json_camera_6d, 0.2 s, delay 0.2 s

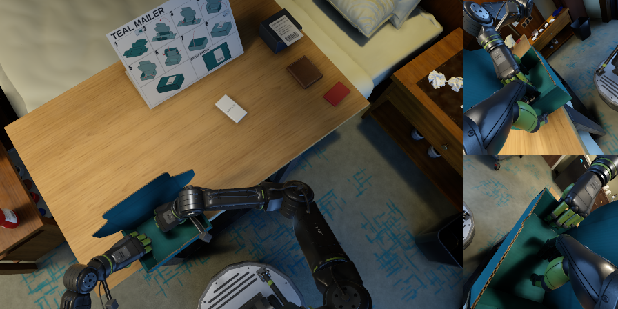R -179 206 1090, 5 7 100, -86 51 1, 40, tips 15 19 124, 21 74 125, 4 75 125, -13 75 122, -28 77 109. L -286 307 1053, 1 21 98, -81 57 -11, 21, tips 16 -34 123, 21 -70 125, 4 -70 125, -12 -69 121, -28 -68 109. Base. Camera 1125, 1 -30 -95
{"right": {"position": [-0.179, 0.206, 1.090], "rotation": [0.506, 0.858, -0.088, -0.861, 0.509, 0.011], "gripper": 0.040, "thumb": [0.015, 0.019, 0.124], "index": [0.021, 0.074, 0.125], "middle": [0.004, 0.075, 0.125], "ring": [-0.013, 0.075, 0.122], "little": [-0.028, 0.077, 0.109]}, "left": {"position": [-0.286, 0.307, 1.053], "rotation": [0.582, 0.794, -0.176, -0.813, 0.572, -0.112], "gripper": 0.021, "thumb": [0.016, -0.034, 0.123], "index": [0.021, -0.070, 0.125], "middle": [0.004, -0.070, 0.125], "ring": [-0.012, -0.069, 0.121], "little": [-0.028, -0.068, 0.109]}, "base": [0.000, 0.000, 0.000]}

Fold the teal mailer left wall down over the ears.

{"right": {"position": [-0.177, 0.211, 1.104], "rotation": [0.509, 0.856, -0.093, -0.857, 0.514, 0.039], "gripper": 0.053, "thumb": [0.015, 0.019, 0.124], "index": [0.022, 0.099, 0.125], "middle": [0.004, 0.075, 0.125], "ring": [-0.013, 0.075, 0.122], "little": [-0.028, 0.077, 0.109]}, "left": {"position": [-0.291, 0.309, 1.052], "rotation": [0.575, 0.797, -0.184, -0.818, 0.564, -0.115], "gripper": 0.006, "thumb": [0.017, -0.048, 0.119], "index": [0.021, -0.060, 0.123], "middle": [0.004, -0.063, 0.123], "ring": [-0.012, -0.067, 0.121], "little": [-0.028, -0.066, 0.109]}, "base": [0.000, 0.000, 0.000]}
